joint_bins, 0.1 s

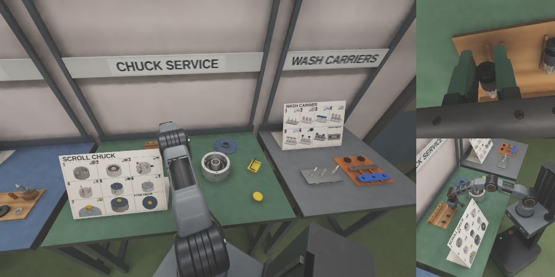R joints 40 65 58 -1 57 14, 520 -387 53, -1 -1 -100, 80 59 -1, 21. Torso joints 578. Base. Head -59 41. Camera -17 94 765, 39 -65 -65, -86 -51 0

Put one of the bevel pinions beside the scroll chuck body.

132 115 150 128 119 124 0 128 128 128 128 128 128
